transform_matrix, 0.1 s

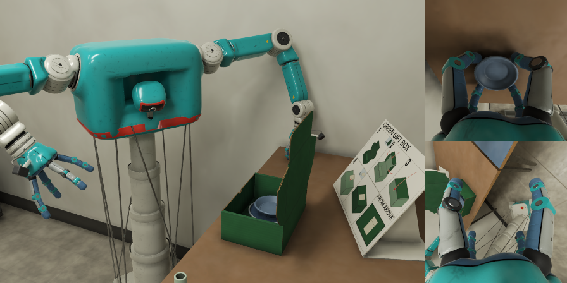R 465 -369 1104, 30 53 -79, -85 -23 -47, 126, tips 0 -73 123, 72 0 123, 0 72 123, -72 0 123. L 210 616 865, -2 0 -100, 98 -21 -2, 68, tips 0 41 123, 40 0 123, 0 -41 123, -41 0 123. Base. Camera 1309 -513 1524, -79 50 -36, 54 84 0
right matrix: 0.436 -0.850 0.297 0.465 -0.816 -0.233 0.529 -0.369 -0.381 -0.473 -0.795 1.104; gripper: 0.126; thumb: 0.000 -0.073 0.123; index: 0.072 0.000 0.123; middle: 0.000 0.072 0.123; ring: -0.072 0.000 0.123
left matrix: 0.210 0.978 -0.021 0.210 0.978 -0.210 -0.001 0.616 -0.005 -0.021 -1.000 0.865; gripper: 0.068; thumb: 0.000 0.041 0.123; index: 0.040 0.000 0.123; middle: 0.000 -0.041 0.123; ring: -0.041 0.000 0.123
base: 0.000 0.000 0.000

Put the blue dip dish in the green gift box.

left gripper: 0.064; thumb: 0.000 0.040 0.123; index: 0.038 0.000 0.123; middle: 0.000 -0.039 0.123; ring: -0.039 0.000 0.123
